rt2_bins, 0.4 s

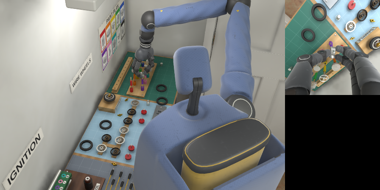R 735 -180 126, 0 9 -100, 0 100 9, 11, tips 0 -15 175, 15 18 177, -15 18 177. Base. Camera -551 519 1249, 66 -36 -66, -47 -88 1

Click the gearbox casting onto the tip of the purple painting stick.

0 128 128 143 128 128 128 255 128 129 127 128 127 127 128 127 128 128 128 128
